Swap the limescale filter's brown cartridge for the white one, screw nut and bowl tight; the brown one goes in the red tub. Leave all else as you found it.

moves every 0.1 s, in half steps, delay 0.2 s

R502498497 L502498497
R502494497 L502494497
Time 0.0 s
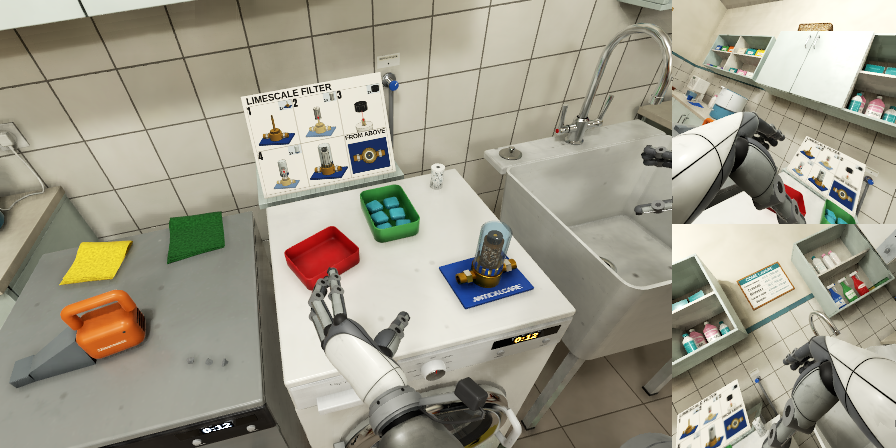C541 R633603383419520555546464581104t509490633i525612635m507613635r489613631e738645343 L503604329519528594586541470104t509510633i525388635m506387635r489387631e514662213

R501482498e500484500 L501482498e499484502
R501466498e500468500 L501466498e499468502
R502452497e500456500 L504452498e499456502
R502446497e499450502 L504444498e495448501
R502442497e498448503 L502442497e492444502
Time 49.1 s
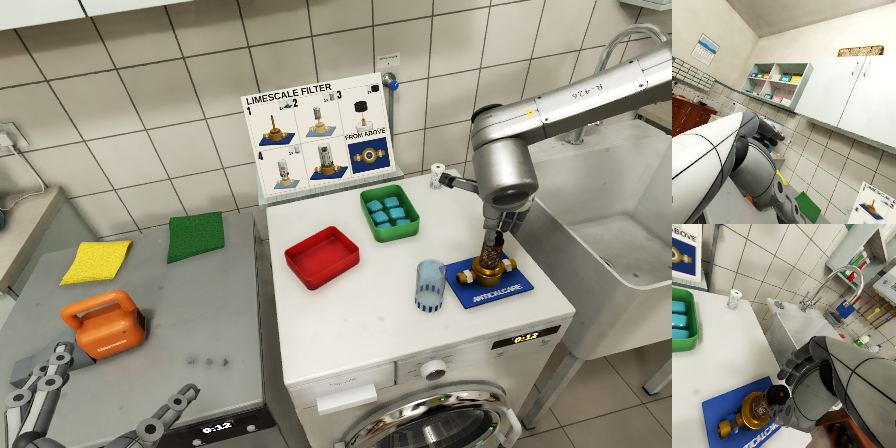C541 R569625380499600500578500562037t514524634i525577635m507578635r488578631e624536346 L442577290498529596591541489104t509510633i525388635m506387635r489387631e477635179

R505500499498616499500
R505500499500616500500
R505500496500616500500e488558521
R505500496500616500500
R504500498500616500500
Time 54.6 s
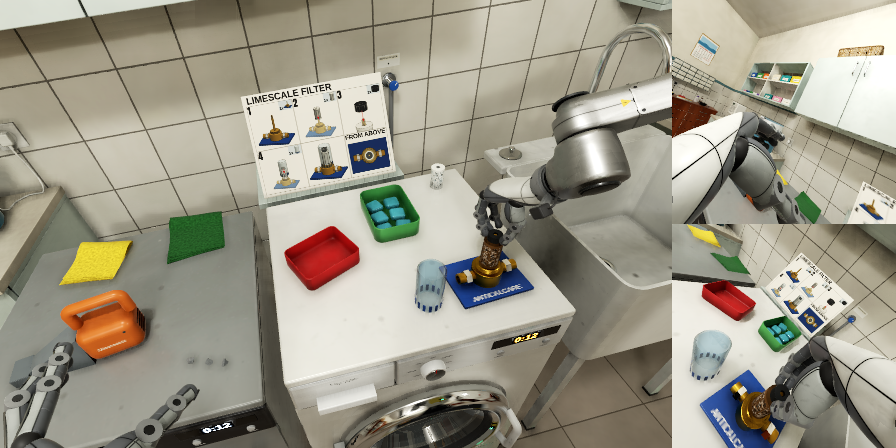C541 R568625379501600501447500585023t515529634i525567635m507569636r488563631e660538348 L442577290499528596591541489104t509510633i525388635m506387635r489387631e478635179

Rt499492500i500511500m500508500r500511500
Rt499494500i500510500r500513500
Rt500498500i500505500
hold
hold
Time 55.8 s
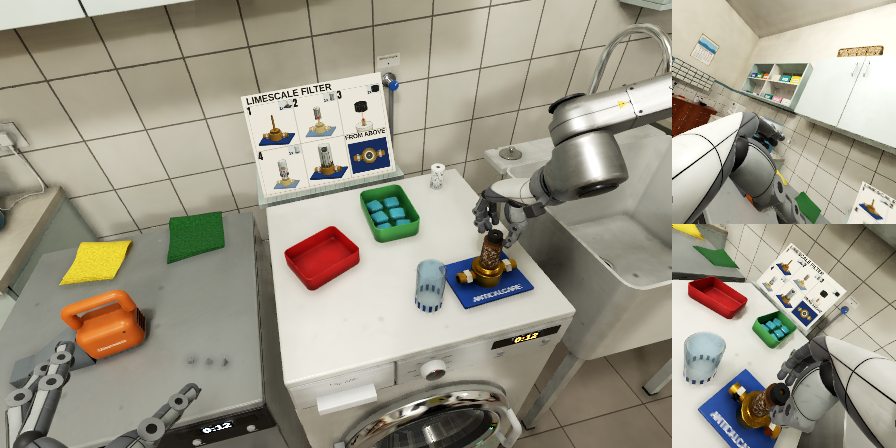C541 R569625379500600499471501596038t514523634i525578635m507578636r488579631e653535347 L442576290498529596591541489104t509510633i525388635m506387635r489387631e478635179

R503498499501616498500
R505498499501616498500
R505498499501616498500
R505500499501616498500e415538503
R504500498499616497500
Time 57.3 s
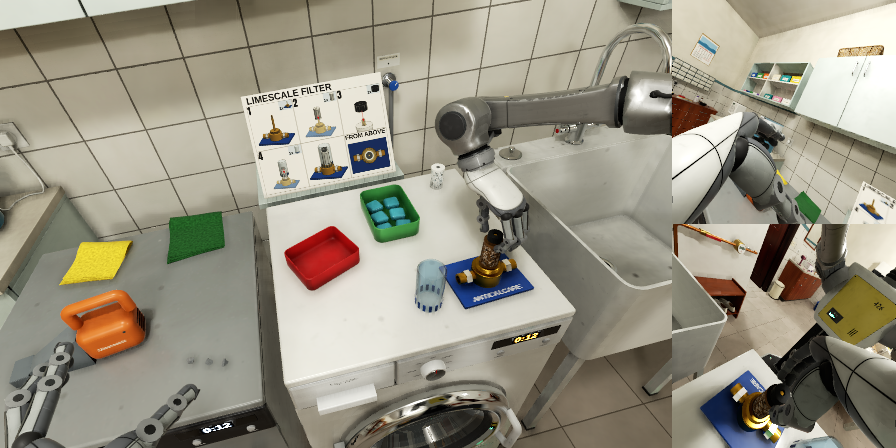C541 R569626379502600501530500405038t514523634i525578635m507578636r488579631e625559356 L442577290499529596591541489104t509510633i525388635m506387635r489387631e478635179

R502498497501616503500
R502498497500616504500
R501496498500618504500t500502500m500498500r500499500e610462486
R501496498500618504500t501505500i500496500m500495500r500496500
R501496498500614504500t501505500m500494500r500495500
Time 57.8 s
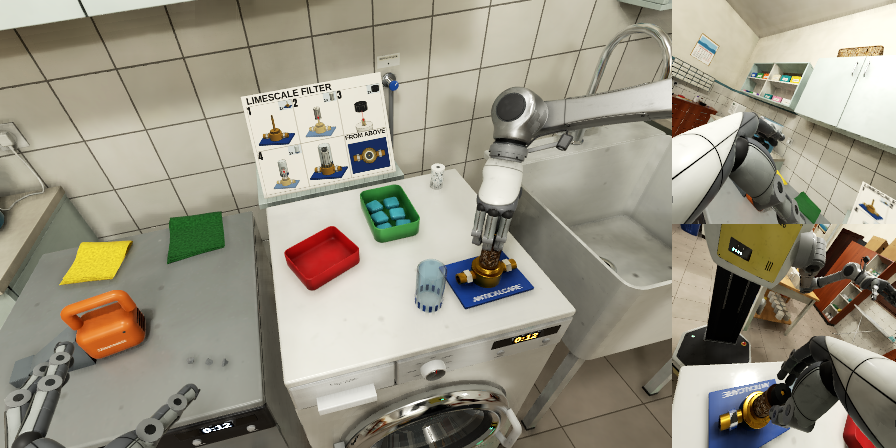C541 R569626379502600500433501426038t514524634i525578635m507577636r488578631e651553356 L442576290499528596591541489104t509510633i525388635m506387635r489387631e478635179

R502496497500580504500t501505500i500496500m500494500r500495500
Rt501504500i500496500m500494500r500495500
R503498499501508503500t500501500i500496500m500494500r500495500
Rt500499500m500494500r500495500
Ri500496500m500499499r500495500
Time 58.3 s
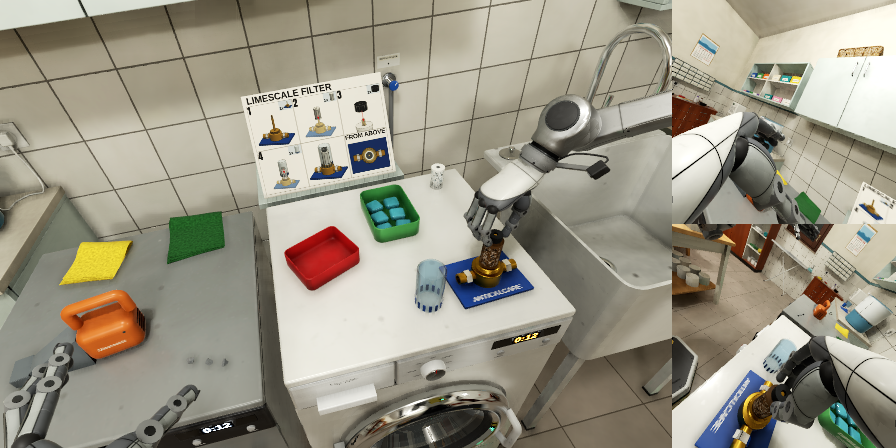C541 R569626378500600499404500473025t515529634i525571635m507569636r488571631e663545351 L442577290498529596591541489104t509510633i525388635m506387635r489387631e478635179

R502498497i500496500r500495500
Ri500496500r500495500
R504498498500496500500i500496500r500495500
R504498498500462500500t500504500i500499500r500498500
R504498498500418500500t501510498i499496499m499497499
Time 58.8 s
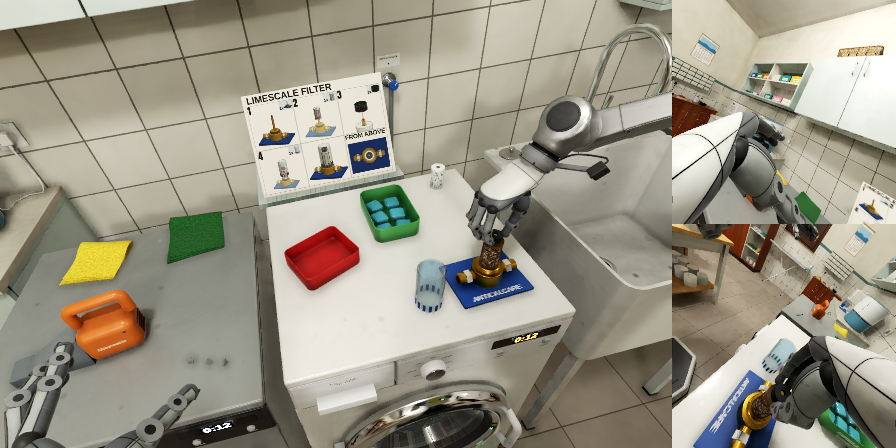C541 R569626378500600499404500472024t515528634i525567636m507568635r488563631e663546352 L442576290498529596591541489104t509510633i525388635m506387635r489387631e478635179

R504498500500392500500t501516496i499493497m499495498
R502498501500384500500t501517495i499492497m500493498e395546524
R502498501500384500500t501516495i499491497m500492497
R501498498501384498500t501515496r500499500
R501498498502384497500t500514496m500491497
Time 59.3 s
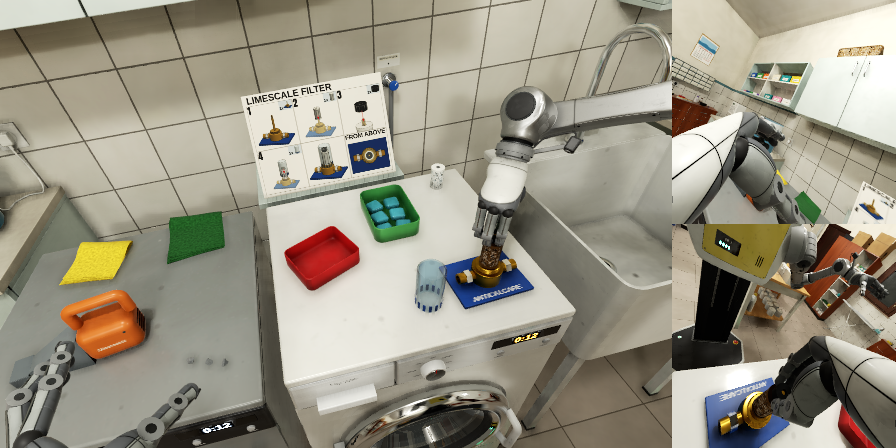C541 R569626379499600499461499408019t516532634i525565635m507569636r488562631e644557358 L442577291498529596591541489104t509510633i525388635m506387635r489387631e478635179

R501498498502384497500t500515496
R500498500502384497500t500515496e399494478
R500498500502384497500t500515496i499493498
R501498498502384497500t500515496
R501498498501384498500t500516496
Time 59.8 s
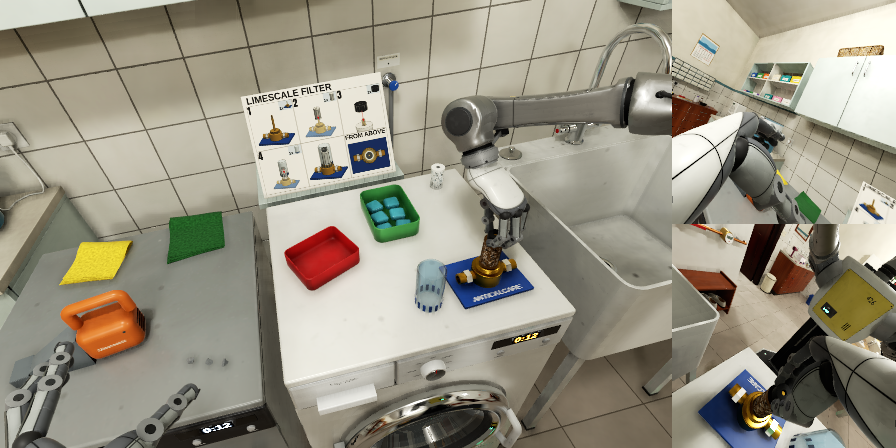C541 R570626379500600500560500420018t515532634i525564635m507568635r488561631e620558354 L442577290498529596591541489104t509510633i525388635m506387635r489387631e478635179

R501498498501384498500t500516496e475444471
R501498498501384498500t500516495m499493497
R501498498503382499500t500516495
R501498498503382499500t500516495i499494498
R502498497503384499500t500516495
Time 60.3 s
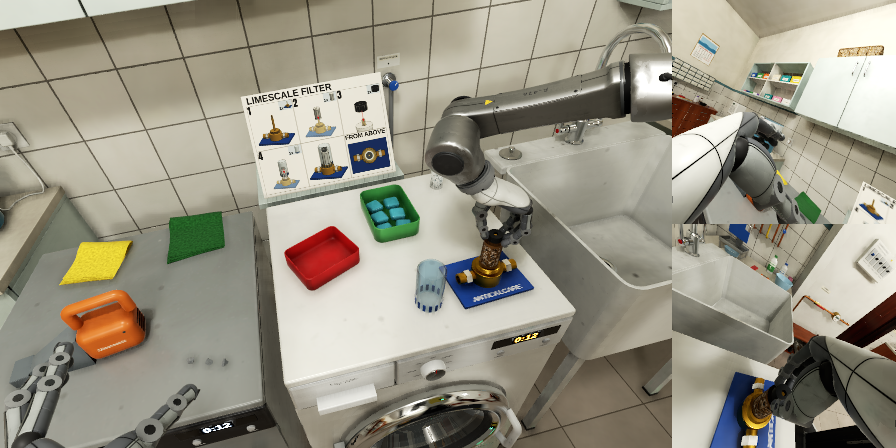C541 R569626380500600500600500500018t515531634i525564635m506568635r488561631e616547349 L442577290498529596591541489104t509510633i525388635m506387635r489387631e478635179

R502498497500384500500t500516495
R502498497500384500500t500516495e572458492
R502498497500384500500t500516496
R502498497502384501500t499516496
R503498495499382502500t499516496
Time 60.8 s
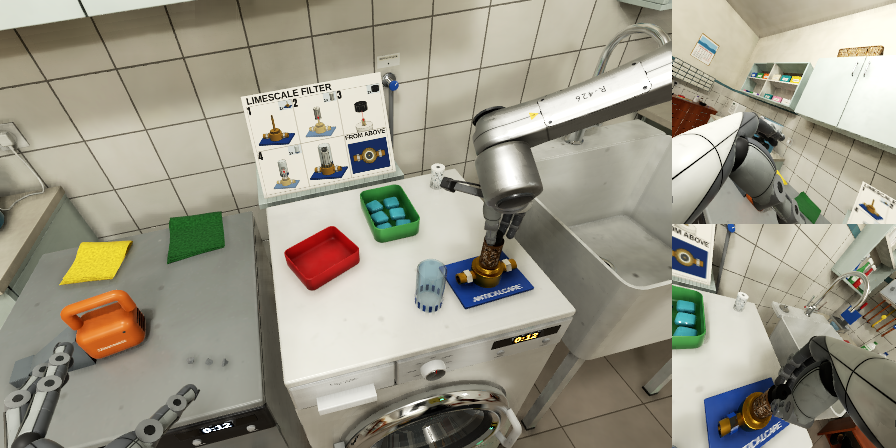C541 R568626380500600500541500591018t515531634i525564635m506567635r488561631e633533346 L442577290499528596591541489104t509510633i525388635m506387635r489387631e478635179

R505498496499382502500t499516495e618516509
R505498496501386503500t499516495
R504494498501422503500t499516495
R504488500500466504500t499516496
Rt498515496
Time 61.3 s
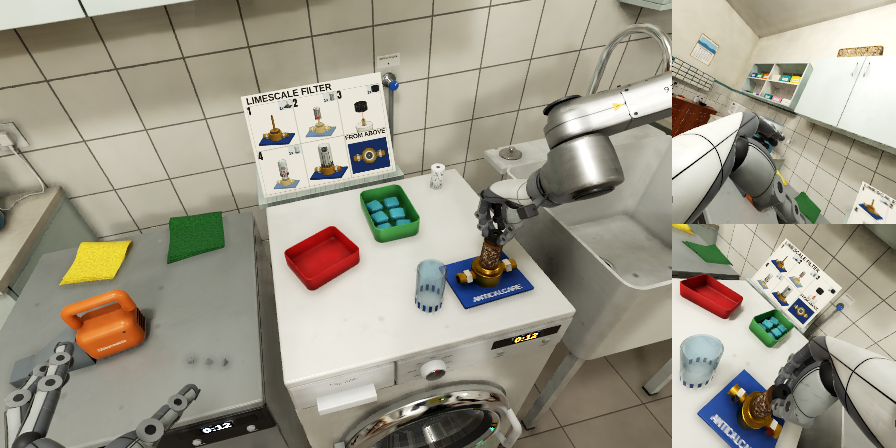C541 R568626379500600500450500586018t516532634i525565635m506568635r488561631e659538348 L442576290499528596591541489104t509510633i525388635m506387635r489387631e478635179

R503494499t498516496
Rt498516495
Rt498516495
R503496499500500500500t498516495
Rt498516495
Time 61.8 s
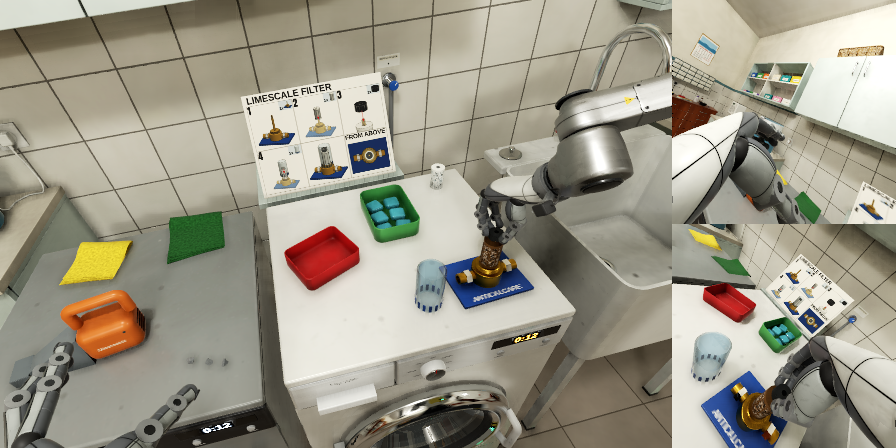C541 R568625379499600500447500585018t515532634i525564635m506568635r488561631e661538348 L442576290498529596591541489104t509510633i525388635m506387635r489387631e478635179

Rt498515495
Rt498516495 L503498499t500499500i500501500m500501500r500501500
R503480499t497516495 L510502518498502499500t501496501i500504501m500505500r500505500
R505458499t497515495 L518506543496506500500t501493501i500507501m500508500r500508500
R520444486t497515495 L526510571495510501500t502490500i500510500m500510500r500510500
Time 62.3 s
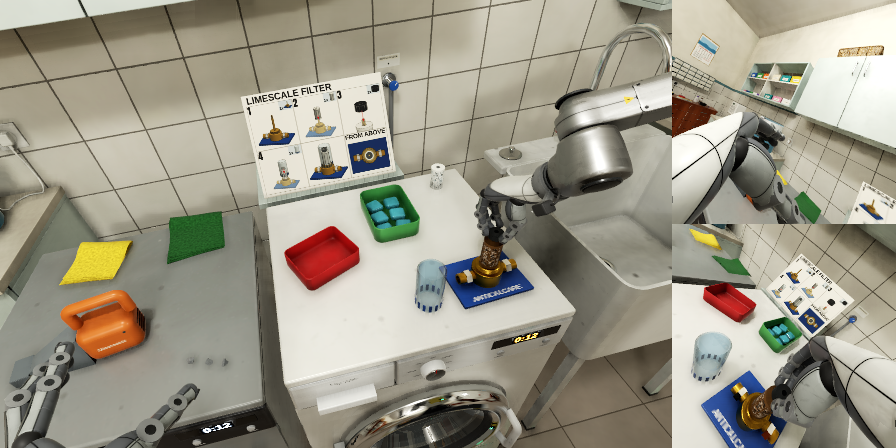C541 R568623379500600500447500585018t515532634i525564635m506568635r488561631e661538348 L443577292499529596591540489103t509508633i525389635m506389635r489388631e477634180

R537446469t496511497i499496499e542466469 L530514590492514502500t502489500i500511500m500510500r500510500
R557464450t496511497e556468464 L536514600490514501500t502491500i500509499m500511500r500511500
R573486436t496513497e569478462 L537514603490514501500t501496500i500503500m500505500r500505500
R579502433t497515496i499494498e571488463 L537514606490514501500t501496500i500504500m500505500r500504500
R577506436t497516496e568492464 L537516606490514501500t500496500i500502500m500501500
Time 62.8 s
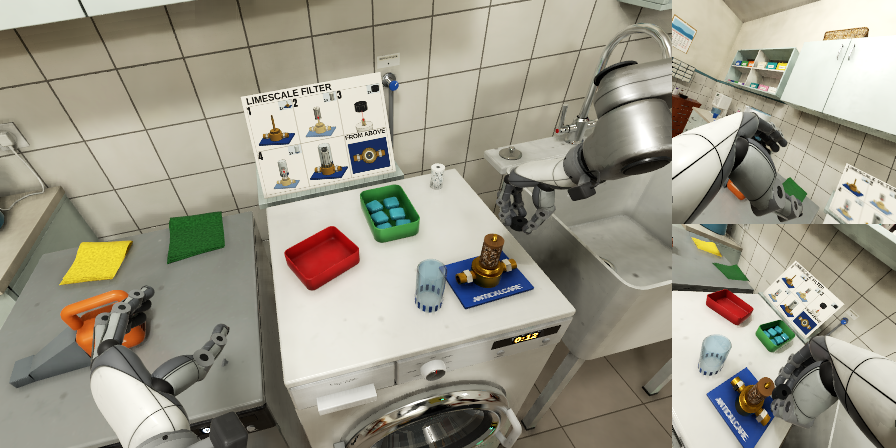C541 R579613370499600500447499585019t515531634i524565635m506568635r488561631e674531340 L450581315510535593588540475074t511494634i525404635m506404635r489404631e458628195

R565504445t496515495e558496469 L537516606488516500500t500501500i500500499r500501500
R549504457t496515495m501492497e545498475 L536516605488514500500t499500500i501500500r500501500
R530502473t496515495 L537516603488514500500t500499500i500501500m500501500
Rt496515496m500492497 L541518603490514501500t500499500
Rt495513496i500495498 L549518598488516500500t500499500
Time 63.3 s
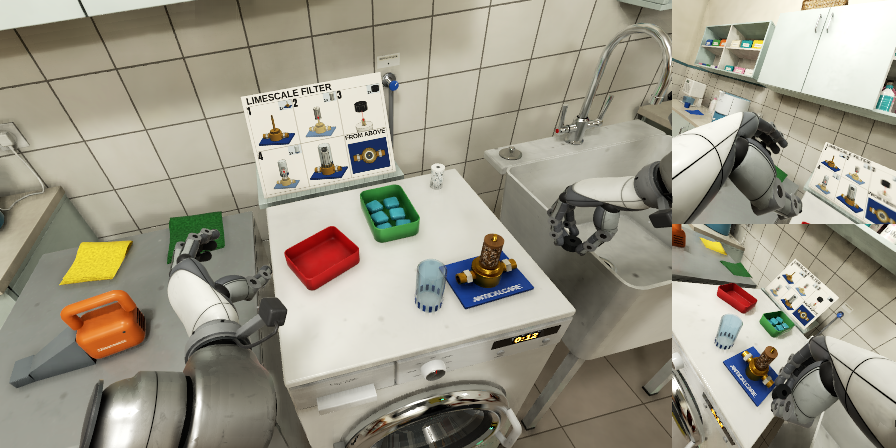C541 R593615358499600500447499585018t516532634i524565635m507568635r488561631e687529332 L460586343522544587584537460072t511493634i525405635m506406635r489405631e441615218

Rt495510498i500497499m500493498 L557520596488518500500
Rt495510497 L566520588486518501500
Rt495510497 L574520579486518501500
Rt495511497 L569518560488516500500
Rt495511497 L558514539491514499500e501412554
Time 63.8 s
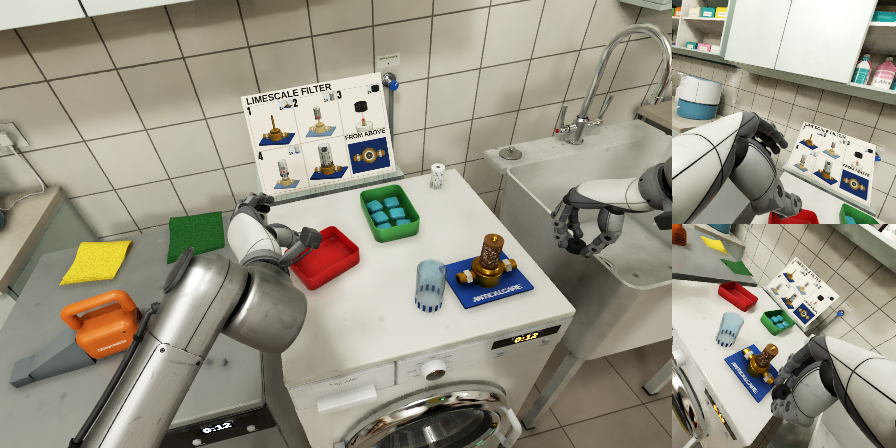C541 R593615358500600500447500585019t515531634i525565635m507568636r488561631e687529332 L476593367535554577576531443070t512492634i525406635m506406635r489406631e433592242

Rt495511497 L549512527491512499500e506420545
Rt495511497 L547510523491510499500e505444547
Rt495511497 L560514524490512501500e499504564
Rt495511497m499493497 L581518524487516499500e498562590
Rt495511497 L600522520484518500500e504580607
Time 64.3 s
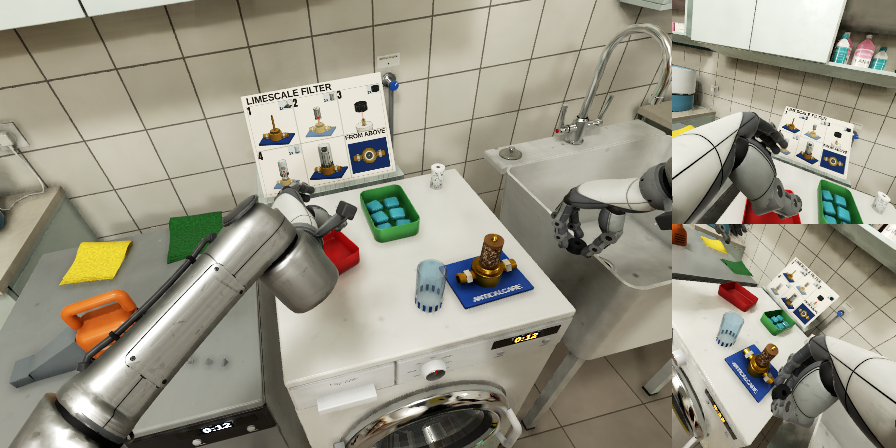C541 R593615358499600500447500585019t515531634i525565635m507568636r488561631e687529332 L490597376543560568570526433070t512492634i525406635m506406635r489406631e433578256

Rt495510497 L609524511484520500500
Rt495511497 L614522500484520500500
Rt495511497 L613522493486520501500
Rt495511497 L611522484486518501500
Rt495511497 L611522482484516500500
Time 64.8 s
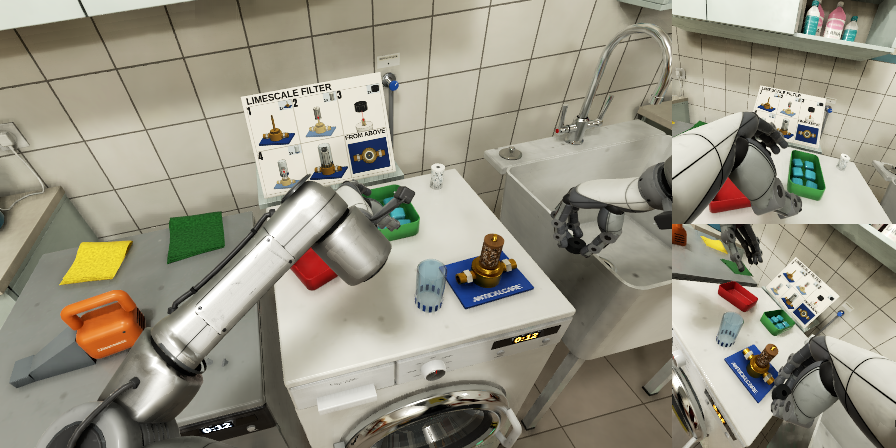C541 R593615358499600500447500585019t515531634i525565635m507568635r488561631e687530332 L518604378553568551557515420070t512492634i525406635m506406635r489406631e437595282

Rt495511497 L611522482484516500500
Rt495511497 L610524483484516500500
Rt495511497 L605532488487514499500
Rt495511497 L600542496491512499500
Rt495511497 L584548503493508500500
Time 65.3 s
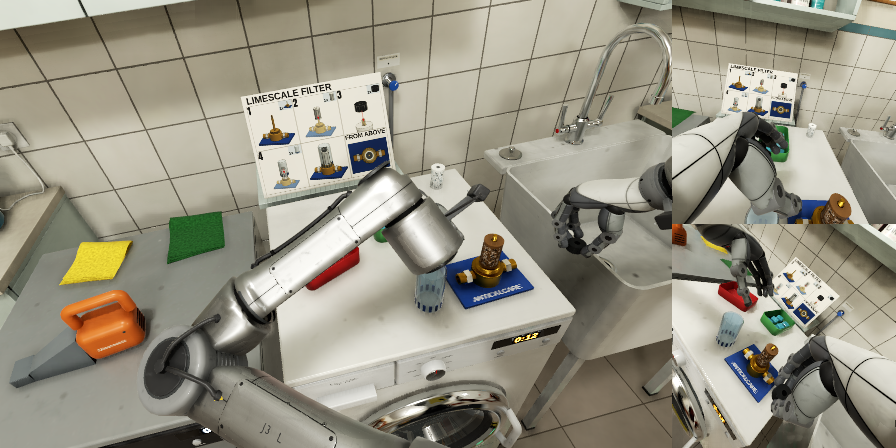C541 R593615358499600500447500585019t515531634i525565635m507568635r488561631e687530332 L546612373559574533546503411070t512492634i525406635m506406635r489406631e450603308

Rt495511497 L562546509496504500500
Rt495511497 L537532508498502499500
Rt495511497i500498499 L515514502
Rt495511497
Rt495511497
